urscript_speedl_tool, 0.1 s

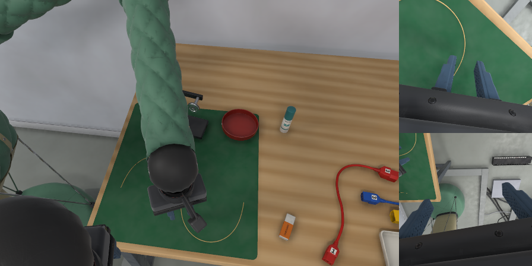R -114 402 39, 0 100 0, 8 0 -100, 110. L -48 646 251, 0 100 0, -96 0 -29, 30. Camera 702, 0 80 59, 100 1 0

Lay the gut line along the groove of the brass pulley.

speedl(in_tool([0.000, 0.000, 0.000, 0.00, 0.00, 0.00]), a=5) # right
rq_move(0) # right
speedl(in_tool([-0.005, -0.006, 0.015, 0.00, 0.00, 0.00]), a=5) # left
rq_move(186) # left
